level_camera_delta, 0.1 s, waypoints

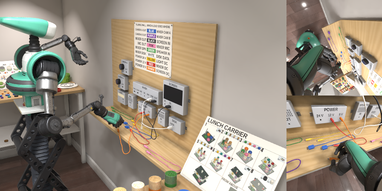R -170 690 1724, 5 85 52, 99 1 -11, 9, tips 17 30 107, 18 65 108, 6 44 74, -10 40 66, -22 40 59. L -414 328 2092, 78 21 -59, 5 -96 -27, 20, tips 15 -29 124, 21 -64 125, 4 -65 125, -12 -65 122, -28 -67 109. Base. Camera 737, 0 28 96, 100 -1 0

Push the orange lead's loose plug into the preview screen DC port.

R503517501499496497499t501500500i500501500m500500500r500500500l500500500 L500500500500501501499t500500500i500500500m500500500r500500500l500500500 B500501500
